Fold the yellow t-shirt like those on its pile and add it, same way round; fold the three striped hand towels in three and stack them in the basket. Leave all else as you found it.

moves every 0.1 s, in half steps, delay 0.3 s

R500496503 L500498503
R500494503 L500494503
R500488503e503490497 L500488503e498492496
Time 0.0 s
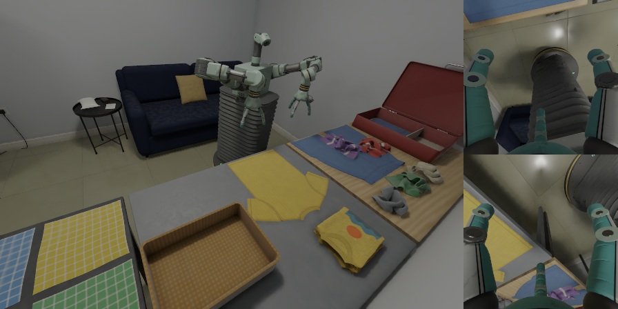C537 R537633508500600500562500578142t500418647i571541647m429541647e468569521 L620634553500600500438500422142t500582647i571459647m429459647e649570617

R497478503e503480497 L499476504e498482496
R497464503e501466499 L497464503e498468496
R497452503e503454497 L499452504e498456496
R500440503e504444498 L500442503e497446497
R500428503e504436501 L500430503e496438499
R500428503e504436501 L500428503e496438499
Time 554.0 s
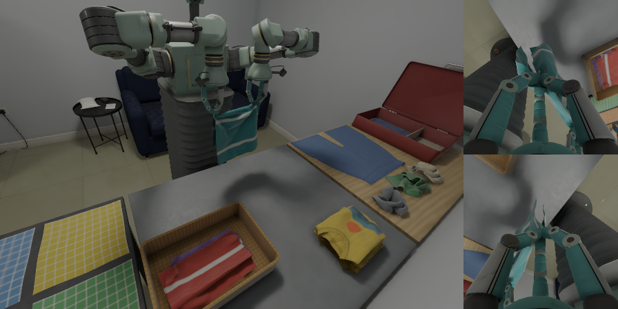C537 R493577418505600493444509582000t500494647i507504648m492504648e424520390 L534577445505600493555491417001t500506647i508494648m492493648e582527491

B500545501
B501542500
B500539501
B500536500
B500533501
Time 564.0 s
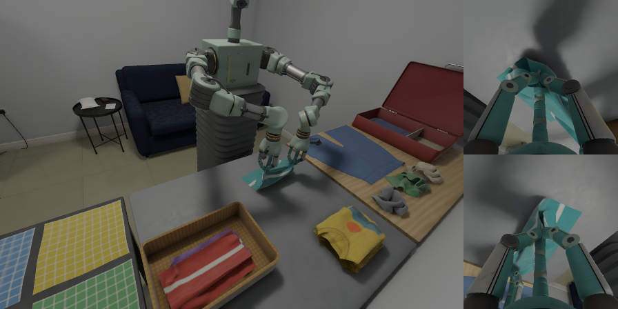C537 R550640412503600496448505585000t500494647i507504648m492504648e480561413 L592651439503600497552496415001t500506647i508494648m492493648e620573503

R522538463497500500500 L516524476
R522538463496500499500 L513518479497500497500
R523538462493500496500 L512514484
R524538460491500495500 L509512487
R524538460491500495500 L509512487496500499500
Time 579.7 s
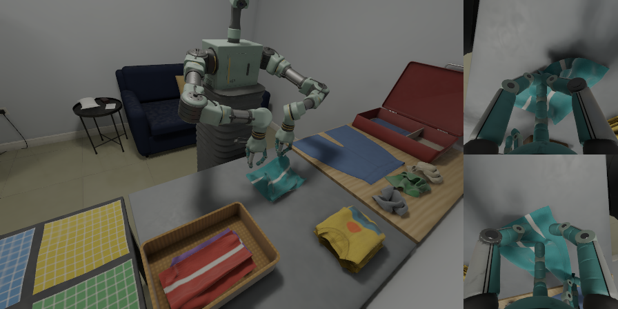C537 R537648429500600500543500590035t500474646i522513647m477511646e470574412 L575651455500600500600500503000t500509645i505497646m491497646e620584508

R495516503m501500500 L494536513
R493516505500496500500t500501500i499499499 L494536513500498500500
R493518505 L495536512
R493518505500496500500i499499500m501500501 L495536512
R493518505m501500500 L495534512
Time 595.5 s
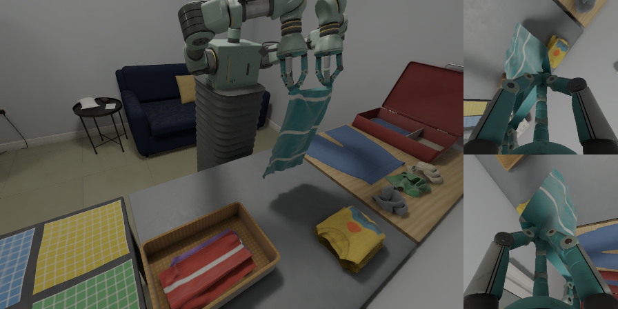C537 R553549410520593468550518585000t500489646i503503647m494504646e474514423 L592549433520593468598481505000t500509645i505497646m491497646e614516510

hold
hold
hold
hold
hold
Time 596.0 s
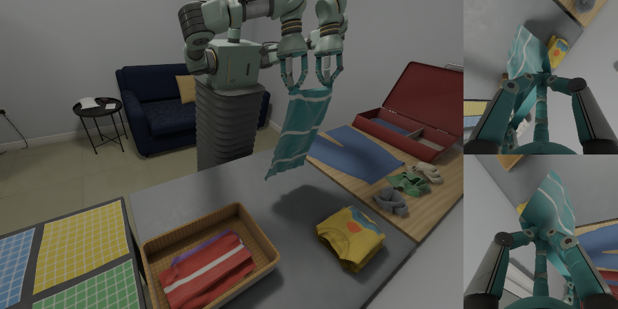C537 R553549410520593468550518585000t500489646i503503647m494504646e474514423 L592549433520593468598481505000t500509645i505497646m491497646e614516510

hold
hold
B500498500
B500493500
B501485499
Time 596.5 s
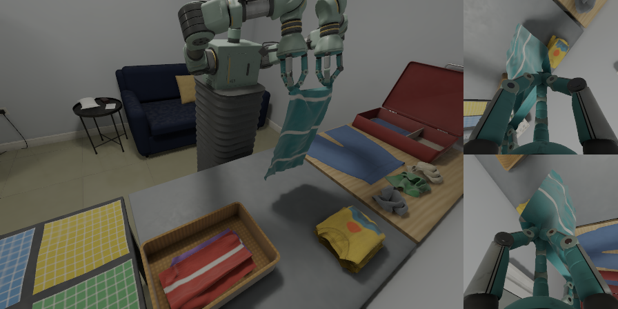C537 R553549410520593468550518585000t500489646i503503647m494504646e474514423 L592549433520593468598481505000t500509645i505497646m491497646e614517510

B501476499
B501467498
B501460498
B502453498
B502447498
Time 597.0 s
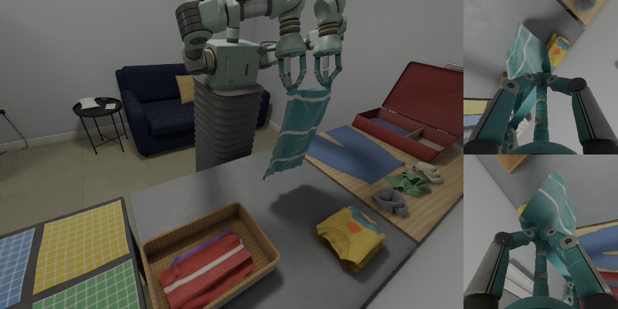C537 R550549408520593468550519585000t500489646i503503647m494504646e470514420 L589549431519593468598482505000t500509645i505497646m491497646e610516507

B502442498
B502438497
B502434497
B502431496
B502429496
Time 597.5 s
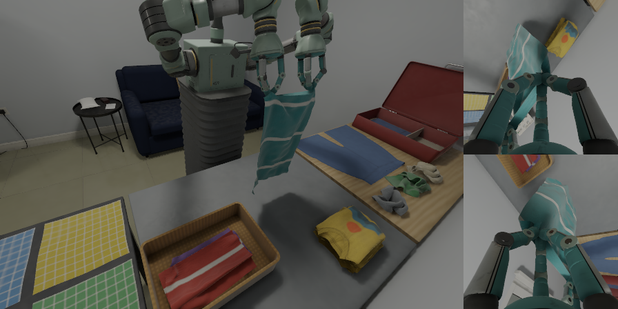C537 R529549393520593468550518584000t500489646i503503647m494504646e450514406 L568549416519593468598481505000t500509645i505497646m491497646e591516492

B503428496
B503428497
B503429497
B502431497
B502434497
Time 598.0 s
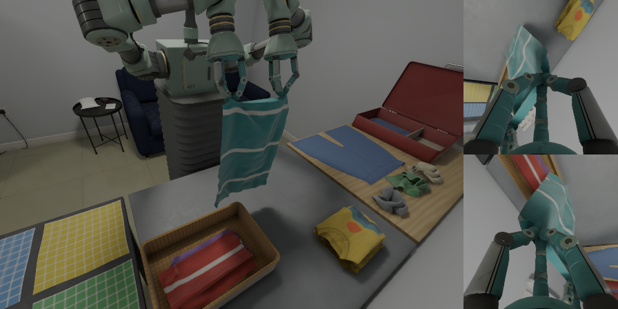C537 R499549373520593468552518584000t500489646i503503647m494504646e420514387 L538549395519593468598481503000t500509645i505497646m491497646e562517471

B502439497
B502444497
B502449498
B501455498
B501463498
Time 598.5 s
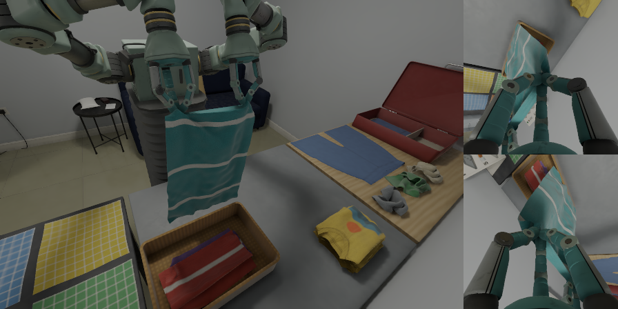C537 R470549353519593468552518583000t500489646i503503647m494504646e391514369 L509549375519593468598481502000t500509645i505497646m491497646e534516451

B501470498
B501478499
B501486500
hold
hold
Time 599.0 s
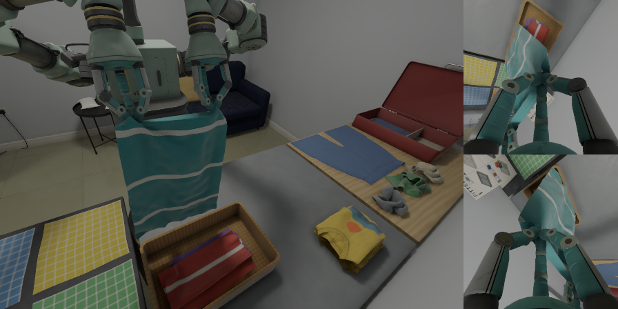C537 R451549341519593468553518583000t500489646i503503647m494504646e373514357 L490549363519593468598481502000t500509645i505497646m491497646e517517439

hold
hold
hold
hold
hold
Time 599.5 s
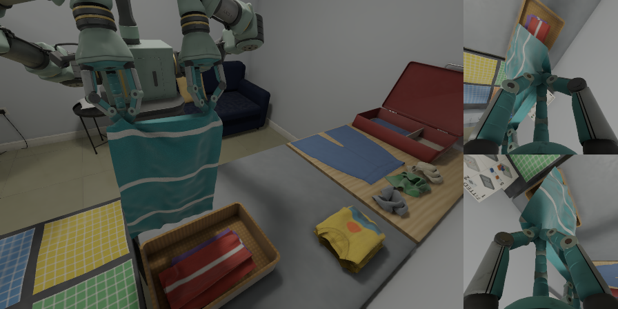C537 R449549339519593468553518583000t500489646i503503647m494504646e371514355 L489549361518593467598481502000t500509645i505497646m491497646e514517437

hold
hold
hold
hold
hold
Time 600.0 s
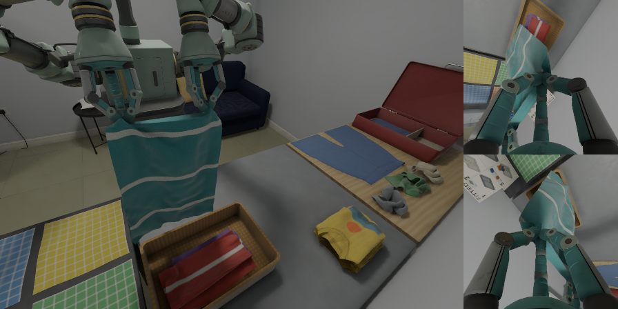C537 R449549339519593468553518583000t500489646i503503647m494504646e370514355 L488549361518593467598481502000t500509645i505497646m491497646e514516437

hold
hold
hold
hold
hold
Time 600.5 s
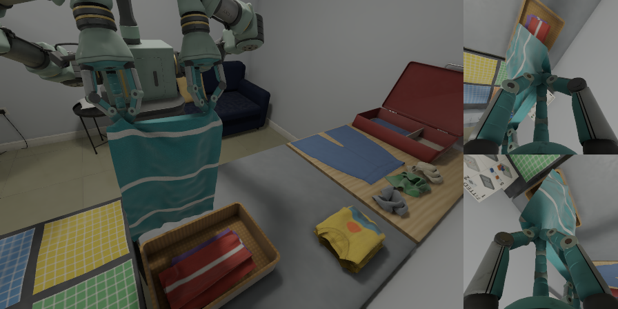C537 R449549339519593468553518583000t500489646i503503647m494504646e370514355 L488549361518593467598481502000t500509645i505497646m491497646e514516437

hold
hold
hold
hold
hold
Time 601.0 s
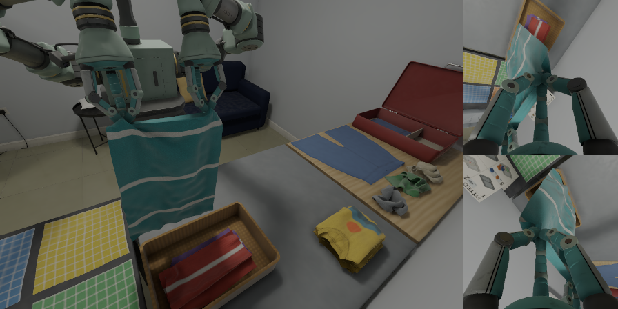C537 R449549339519593468553518583000t500489646i503503647m494504646e370514355 L488549361518593467598481502000t500509645i505497646m491497646e514516437

hold
hold
hold
hold
R512498495499500499500 L513496498499498499500
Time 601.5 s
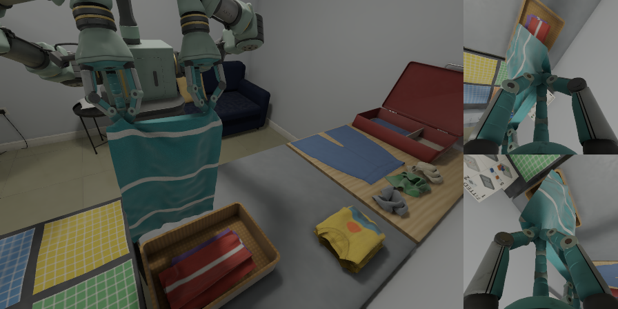C537 R449549339519593468553518583000t500489646i503503647m494504646e370514355 L488549361518593467598481502000t500509645i505497646m491497646e514516437

R528496487496498499500 L526492491494498498500
R541496480494496498500 L539490486493496496500
R548496479491496498500 L544490483493496496500
R550498480490496496500 L547490483493496496500
R548496479 L547490483493496496500
